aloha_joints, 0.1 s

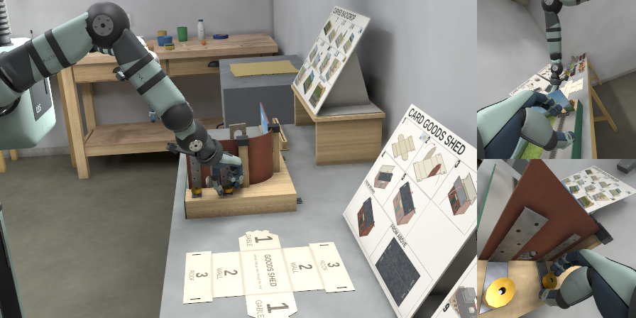R joints 120 -5 -4 95 -33 9 -30, 561 -79 66, 4 10 -99, 76 64 10, 34, tips 13 16 104, 20 63 106, 5 62 105, -8 34 55. L joints 108 79 70 131 28 -18 -81, 386 142 192, -6 -44 -89, -54 77 -34, 39, tips 13 -13 105, 20 -65 106, 5 -65 106, -8 -34 56. Torso joints 781. Base. Camera 547 -1292 590, 3 94 -35, 100 -6 -5
[1.880, 1.382, 1.221, 2.278, 0.489, -0.315, -1.411, 0.49, 0.013, -0.013, 0.105, 0.020, -0.065, 0.106, 0.005, -0.065, 0.106, -0.008, -0.034, 0.056, 2.100, -0.089, -0.076, 1.652, -0.569, 0.160, -0.528, 0.42, 0.013, 0.016, 0.104, 0.020, 0.063, 0.106, 0.005, 0.062, 0.105, -0.008, 0.034, 0.055, 0.781, 0.000, 0.000, 0.000]

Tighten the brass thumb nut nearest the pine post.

[1.880, 1.388, 1.221, 2.278, 0.490, -0.320, -1.415, 0.49, 0.013, -0.012, 0.105, 0.020, -0.065, 0.106, 0.005, -0.065, 0.106, -0.008, -0.034, 0.056, 2.010, -0.036, -0.131, 1.447, -0.787, -0.105, -0.749, 0.42, 0.012, 0.016, 0.105, 0.020, 0.063, 0.106, 0.005, 0.062, 0.105, -0.008, 0.034, 0.054, 0.781, 0.000, 0.000, 0.000]
